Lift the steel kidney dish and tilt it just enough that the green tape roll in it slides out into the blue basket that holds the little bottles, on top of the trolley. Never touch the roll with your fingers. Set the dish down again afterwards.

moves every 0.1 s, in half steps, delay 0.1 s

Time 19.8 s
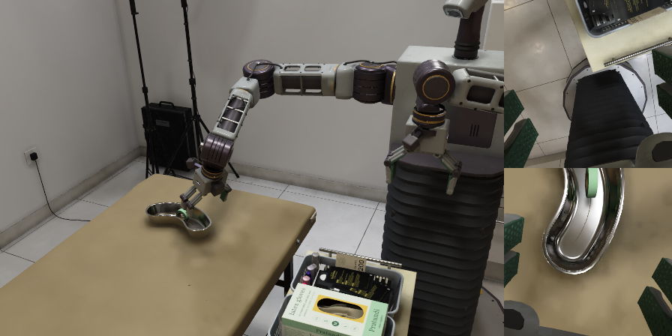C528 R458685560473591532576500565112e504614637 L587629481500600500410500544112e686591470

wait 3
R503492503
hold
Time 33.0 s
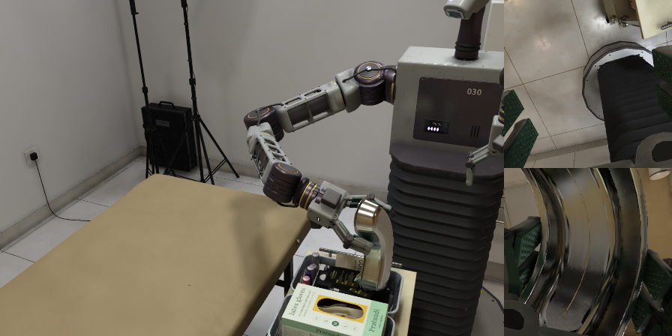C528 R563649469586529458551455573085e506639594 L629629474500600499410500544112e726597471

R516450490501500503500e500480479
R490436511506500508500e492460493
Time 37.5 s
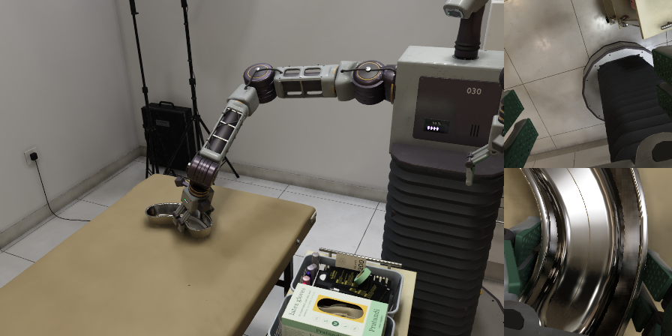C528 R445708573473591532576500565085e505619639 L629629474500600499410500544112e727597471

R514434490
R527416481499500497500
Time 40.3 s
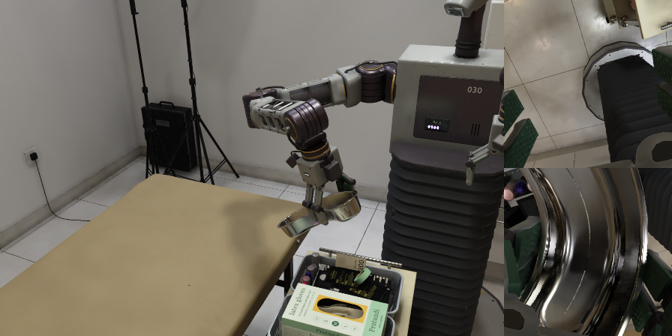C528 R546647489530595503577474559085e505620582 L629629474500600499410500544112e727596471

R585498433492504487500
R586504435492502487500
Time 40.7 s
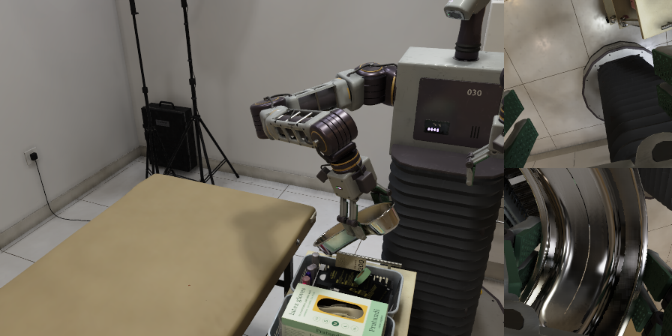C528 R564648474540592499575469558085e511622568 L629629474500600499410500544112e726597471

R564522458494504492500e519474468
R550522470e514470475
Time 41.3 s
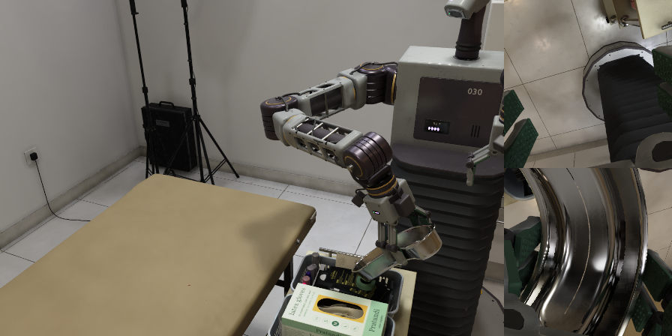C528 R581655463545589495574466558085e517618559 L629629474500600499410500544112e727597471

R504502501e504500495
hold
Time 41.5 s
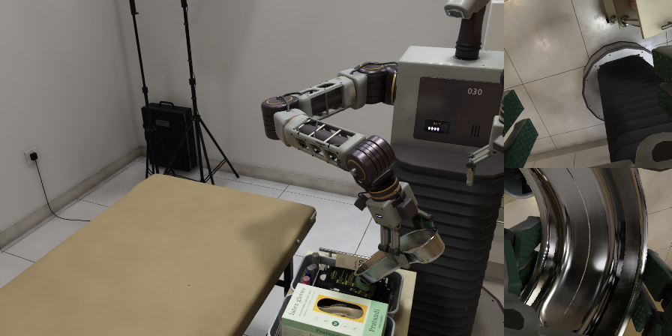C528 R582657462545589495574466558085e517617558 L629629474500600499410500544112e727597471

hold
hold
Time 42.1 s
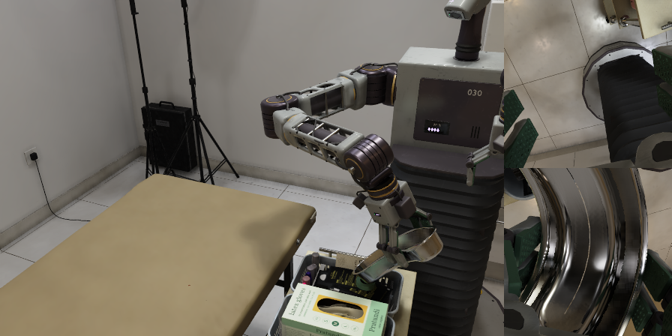C528 R581655463545589494574467558085e516617559 L629629474500600500410500544112e726597471

R421462554504498508500
R414470565506496513500
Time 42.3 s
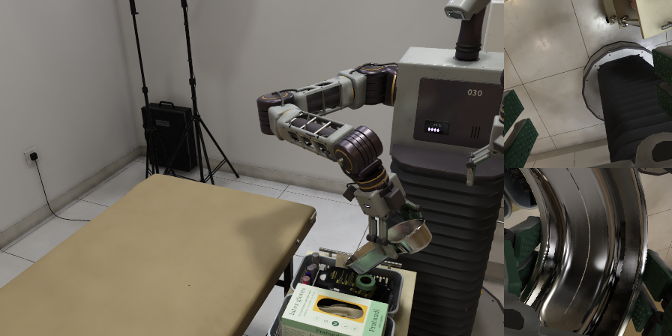C528 R574651467544590495574467558085e513615564 L629629474500600500410500544112e726597471

R413480568508496513500e473482552
R412488570508496513500e475486553
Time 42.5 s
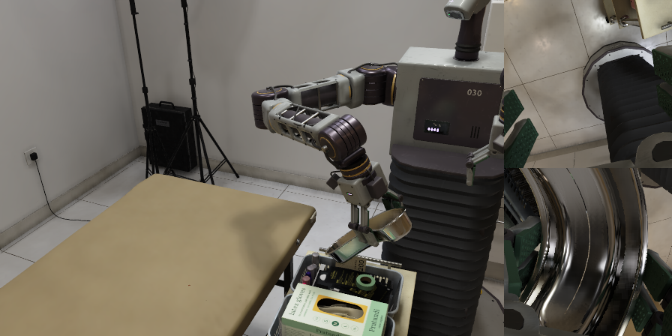C528 R565648473540592496575469559085e510614570 L629629474500600499410500544112e726597471

R413494573508496513500e476492555
R413502575508498513500e479492558
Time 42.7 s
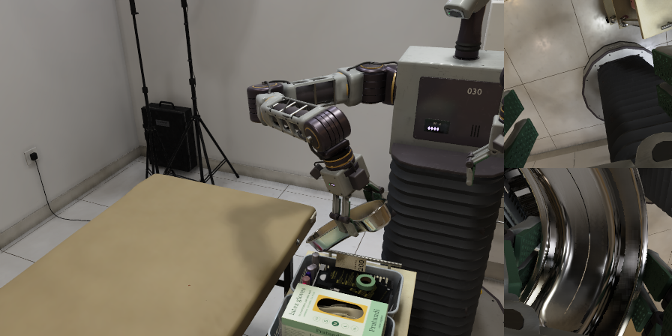C528 R556647481536593499576471559085e507612577 L629629474500600499410500544112e727596471

R413504573508498515500
R415508573510496516500
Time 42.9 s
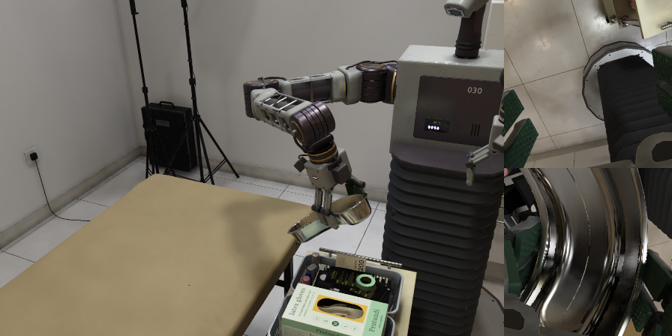C528 R546647488531595502577473559085e504611584 L629629474500600499410500544112e727596471

R415508573508496513500
R415512573508496513500
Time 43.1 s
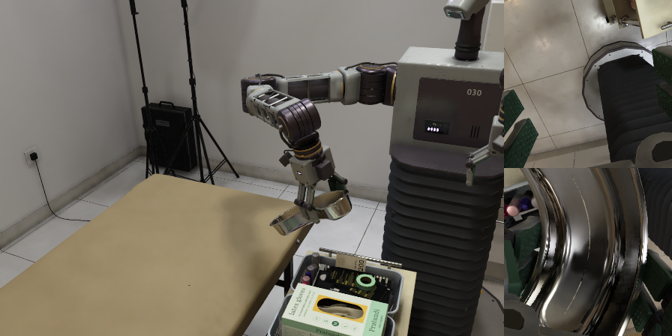C528 R537649496526596505577476559085e502611591 L629629474500600499410500544112e726597471

R415516573508496513500
R417516574508496515500
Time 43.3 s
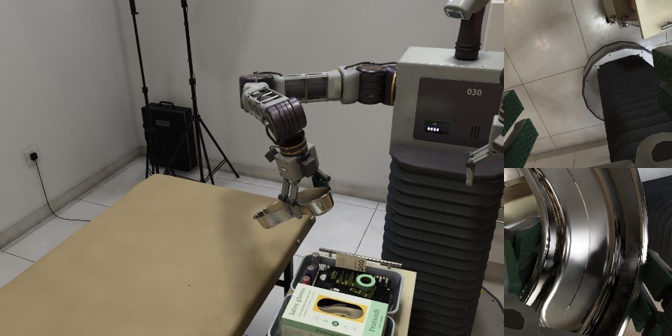C528 R528650504522597508577478559085e501612598 L629629474500600499410500544112e726597471

R417518574508498515500e497496556
R418520572508498515500
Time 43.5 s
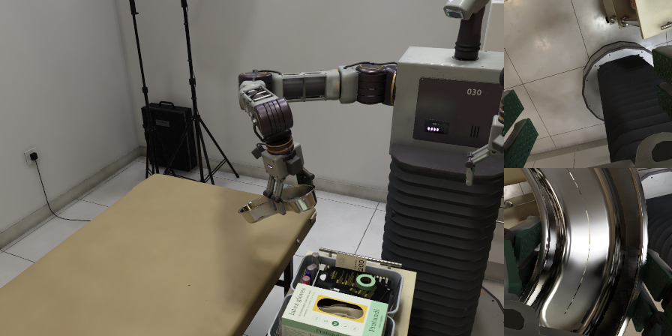C528 R518652512517598510578480560085e500612606 L629629474500600499410500544112e726597471

R418522572508496513500
R420526573508496513500
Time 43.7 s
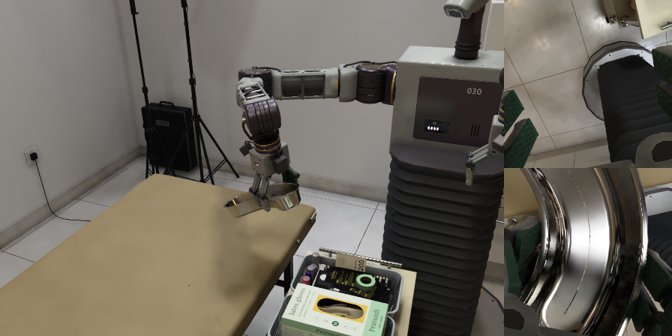C528 R509655519512598513578483560085e500611613 L629629474500600499410500544112e727597471

R420526571508496515500
R421528569508498515500
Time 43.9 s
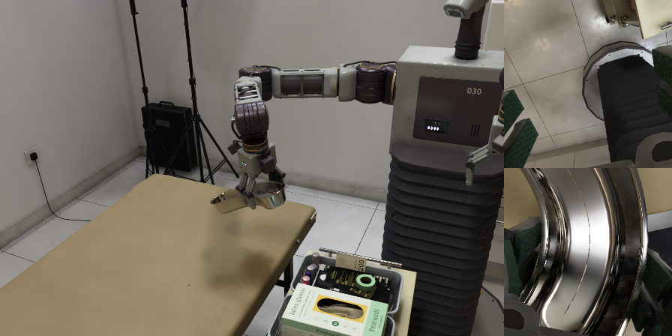C528 R500658527507598516578485561085e500612619 L629629474500600499410500544112e727597471

R421530569508498515500
R421532569508496515500
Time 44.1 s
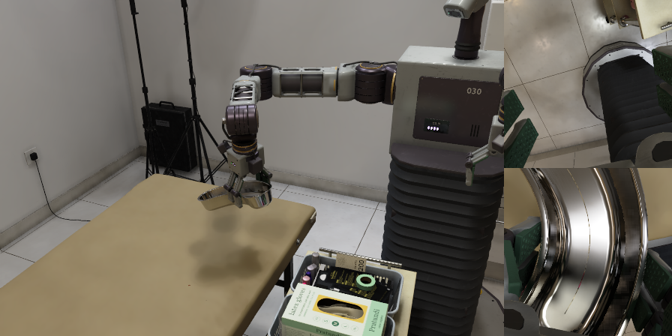C528 R492661535502598519578487561085e501613625 L629629474500600499410500544112e727597471

R423534568508496515500
R423538568508496515500
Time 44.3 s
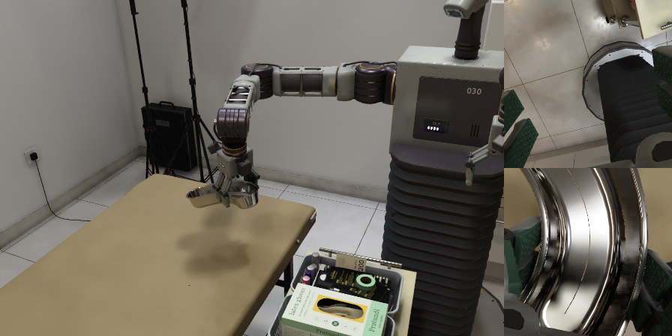C528 R483665542497598521578489562085e502613630 L629629474500600499410500544112e727597471

R424542566508496515500
R427546565508498515500
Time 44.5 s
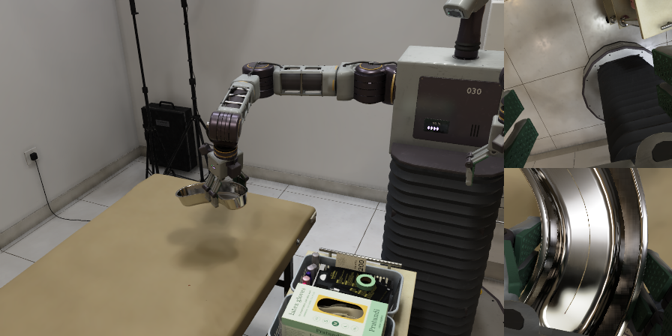C528 R474670549491597524578492563085e503614634 L629629474500600499410500544112e727597471

R429550563506498514500
R430556559506496514500
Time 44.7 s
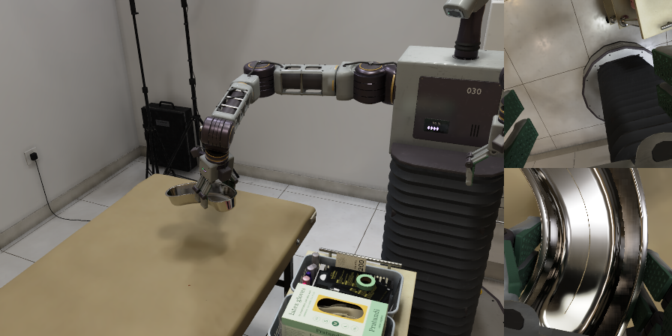C528 R466676556486595527577494563085e504614638 L629629474500600499410500544112e727597471

R435562557508496515500
R442568550508498515500
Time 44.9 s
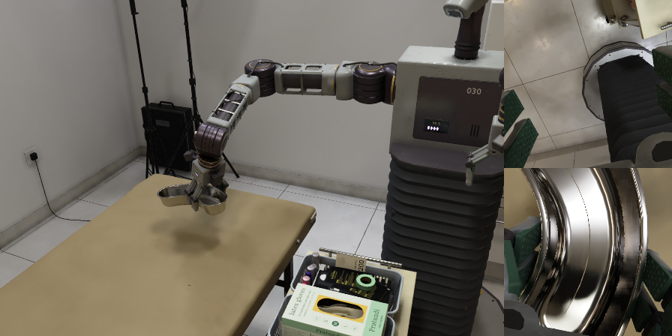C528 R460680561483594528577495563085e505614640 L629629474500600499410500544112e727597471

R453570542505498512500
R465568531501498509500
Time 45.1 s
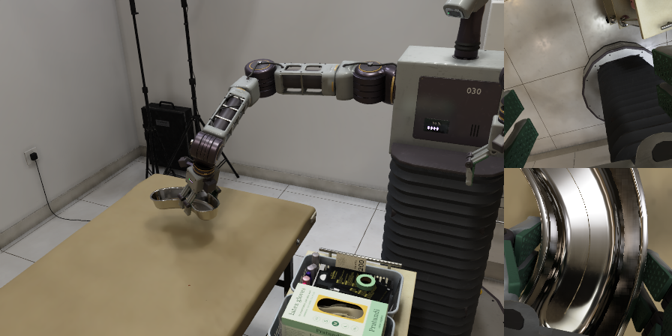C528 R451690568477592531577498564085e505615641 L629629474500600499410500544112e727597471

R479558519500498506500
R491544510
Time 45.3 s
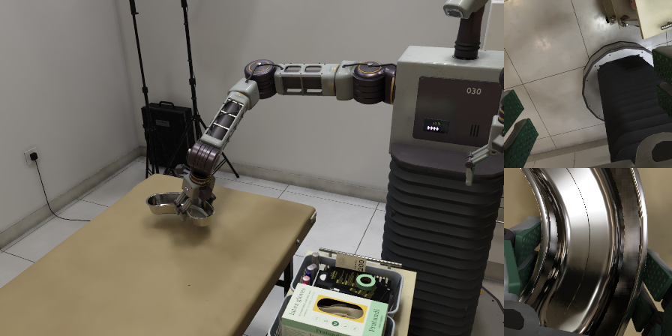C528 R447698572474591532576499565085e505616641 L629629474500600499410500544112e727597471

R499532504
R500524500
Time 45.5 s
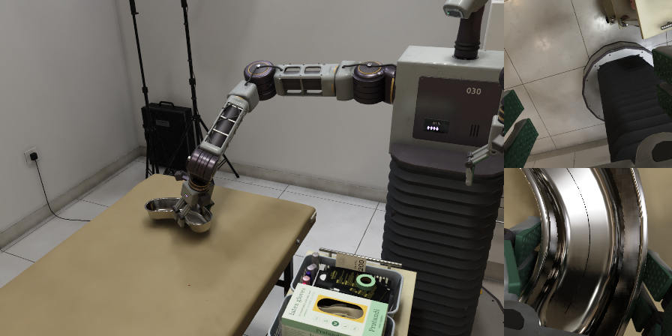C528 R445704573473591532576500565085e505617640 L629629474500600499410500544112e727597471

R502514501500500500500
R502506501
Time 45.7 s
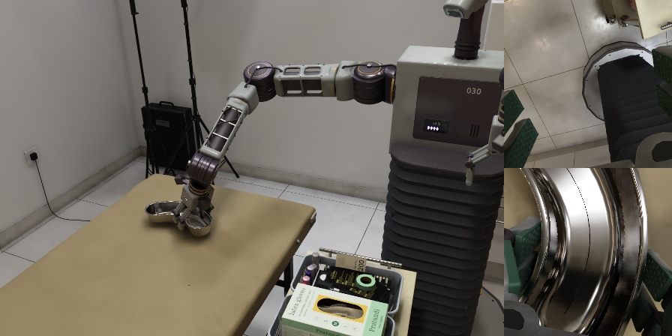C528 R445707573473591532576500565085e505617639 L629629474500600499410500544112e727597471

R502500501
hold
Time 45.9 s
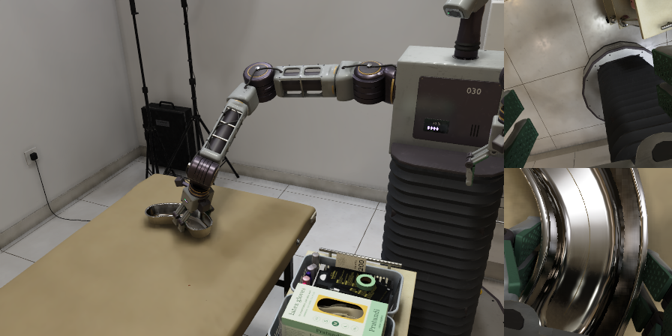C528 R445708573473591532576500565085e505618638 L629629474500600499410500544112e727597471

hold
R502500501500500500527
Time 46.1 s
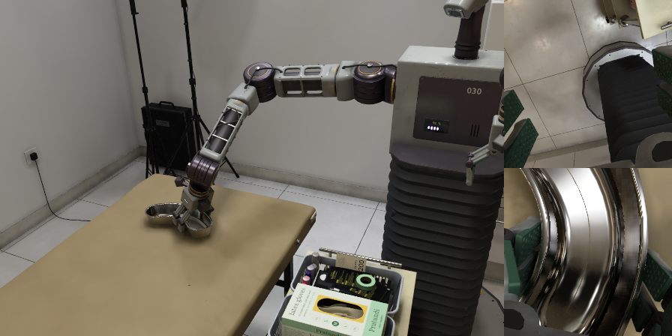C528 R445708573473591532576500565085e505618638 L629629474500600499410500544112e727597471

hold
hold
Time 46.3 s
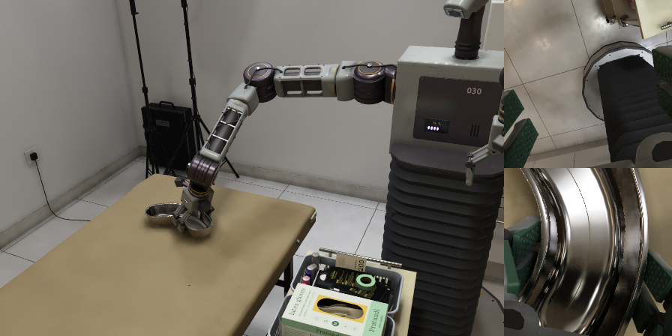C528 R445708573473591532576500565093e505618638 L629629474500600499410500544112e727597471

hold
R504492501
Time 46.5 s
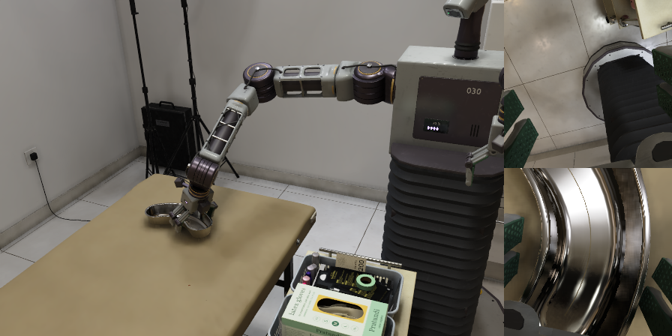C528 R445708573473591532576499565112e505618638 L629629474500600499410500544112e727597471

R504484499
R505470497
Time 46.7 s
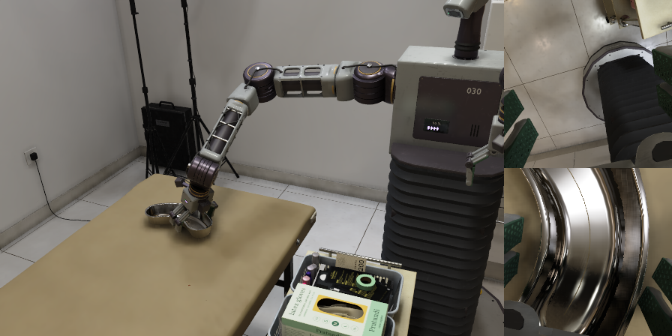C528 R445708573473591532576500565112e505618638 L629629474500600499410500544112e727597471

R512446489
R519426481
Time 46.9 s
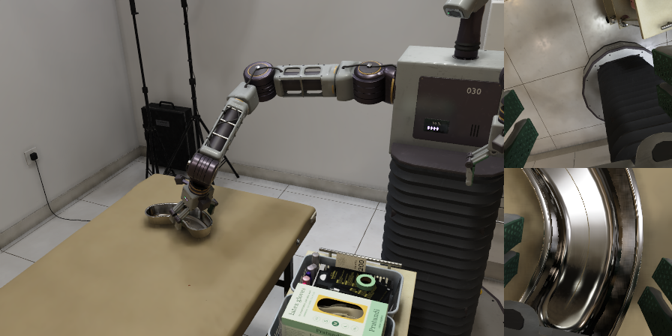C528 R446704573473591532576500565112e505617639 L629629474500600499410500544112e727597471

R528416471
R533416462
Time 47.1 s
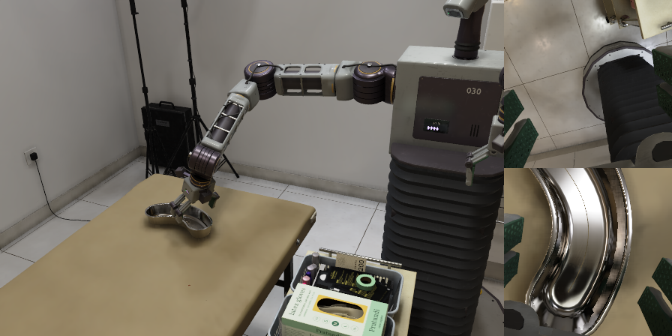C528 R448696570473591532576500565112e505616640 L629629474500600499410500544112e727597471

R533422464
R529432469
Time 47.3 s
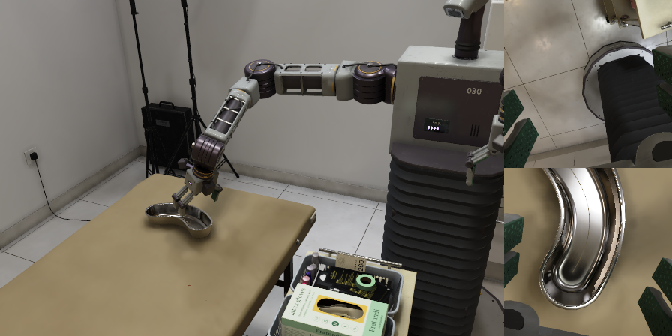C528 R451687566473591532576500565112e505615640 L629629474500600499410500544112e727597471

R521452480
R513468487
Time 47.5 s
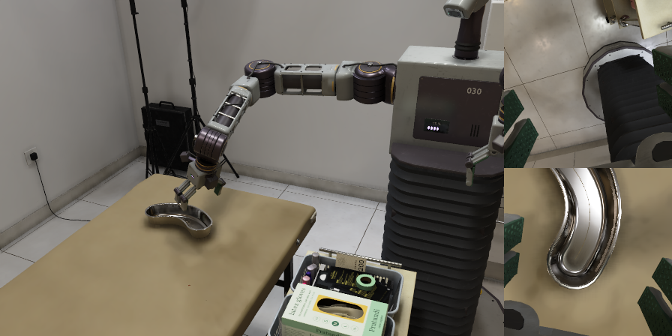C528 R454681563473591532576500565112e505615639 L629629474500600499410500544112e727597471

R506484496
hold
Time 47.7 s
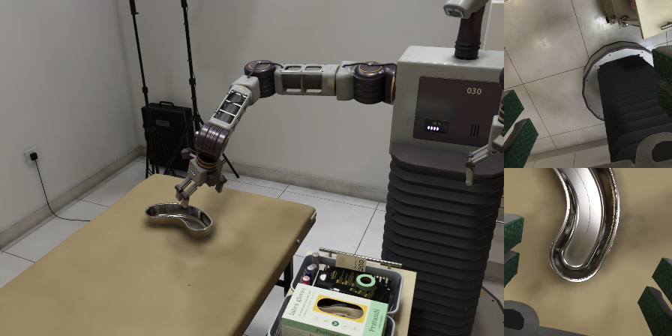C528 R455678562473591532576500565112e505615639 L629629474500600499410500544112e727597471

hold
hold
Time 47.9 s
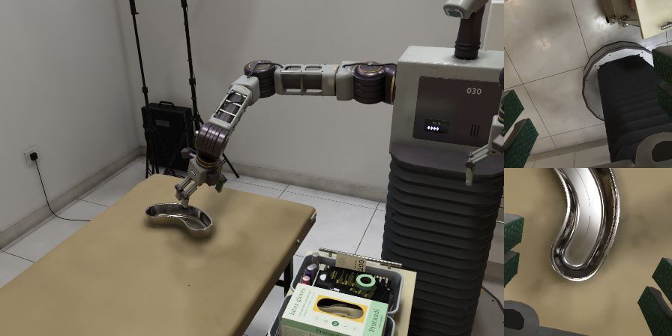C528 R455678562473591532576500565112e505615638 L629629474500600499410500544112e727597471

hold
hold
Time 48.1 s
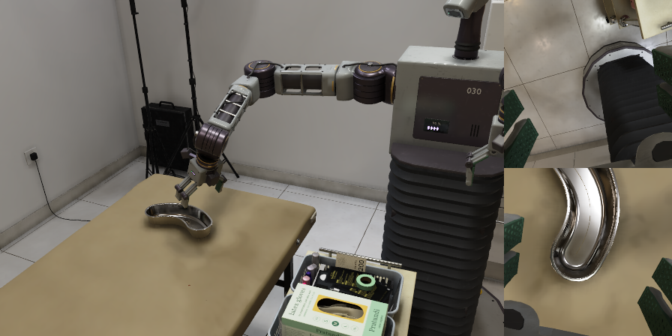C528 R455678562473591532576500565112e505615638 L629629474500600499410500544112e727597471

hold
hold
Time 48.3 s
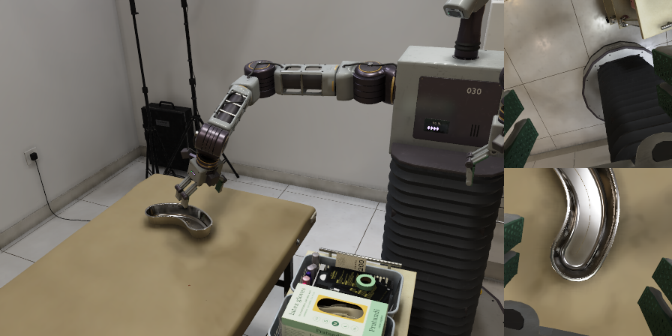C528 R455678562473591532576500565112e505615638 L629629474500600499410500544112e727597471

hold
hold
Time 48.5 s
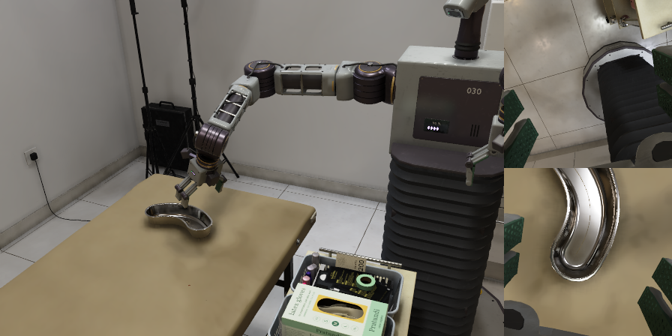C528 R455678562473591532576500565112e505615638 L629629474500600499410500544112e727597471

done
